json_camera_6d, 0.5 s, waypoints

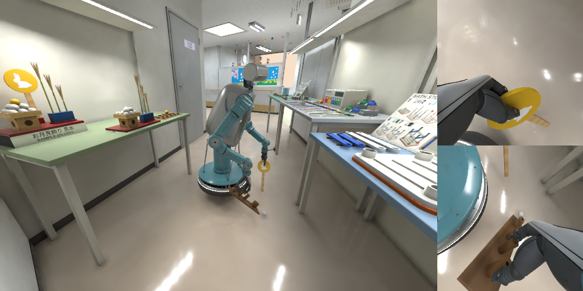R 163 329 1197, -60 79 14, 76 52 38, 78, tips 15 4 125, 21 97 127, 4 95 126. L 465 197 1618, -14 94 -32, -2 -33 -94, 4, tips 16 -38 125, 22 -56 125, 4 -57 125. Base. Camera 1036, -1 -93 -37
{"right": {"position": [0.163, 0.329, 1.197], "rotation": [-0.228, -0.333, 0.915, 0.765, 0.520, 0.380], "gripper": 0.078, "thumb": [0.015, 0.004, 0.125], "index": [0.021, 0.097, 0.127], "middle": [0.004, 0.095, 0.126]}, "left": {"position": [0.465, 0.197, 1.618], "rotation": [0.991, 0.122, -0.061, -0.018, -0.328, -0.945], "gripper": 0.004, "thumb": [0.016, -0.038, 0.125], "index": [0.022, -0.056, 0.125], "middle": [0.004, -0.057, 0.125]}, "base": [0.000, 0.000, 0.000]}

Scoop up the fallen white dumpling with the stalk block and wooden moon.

{"right": {"position": [0.178, 0.347, 1.207], "rotation": [-0.231, -0.331, 0.915, 0.769, 0.514, 0.380], "gripper": 0.063, "thumb": [0.014, 0.018, 0.125], "index": [0.020, 0.091, 0.128], "middle": [0.005, 0.087, 0.125]}, "left": {"position": [0.464, 0.196, 1.618], "rotation": [0.991, 0.121, -0.064, -0.021, -0.328, -0.944], "gripper": 0.000, "thumb": [0.019, -0.059, 0.117], "index": [0.020, -0.043, 0.120], "middle": [0.005, -0.051, 0.122]}, "base": [0.000, 0.000, 0.000]}
